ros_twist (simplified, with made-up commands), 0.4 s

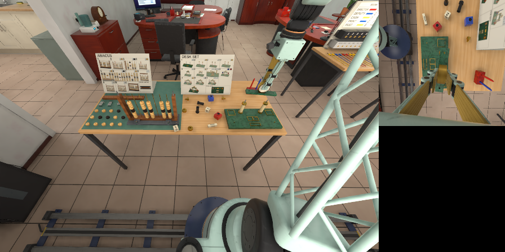R 709 -227 1017, -1 1 -100, 99 -13 -1, 25. Base. Camera 56 211 1447, 62 1 -79, 1 -100 0

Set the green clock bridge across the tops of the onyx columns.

twist: {linear: {x: 0.001, y: 0.001, z: -0.072}, angular: {x: -0.02, y: -0.01, z: 0.29}}
gripper: {position: 0.015}
cmd_vel: {linear: {x: 0.000, y: 0.000}, angular: {z: 0.000}}
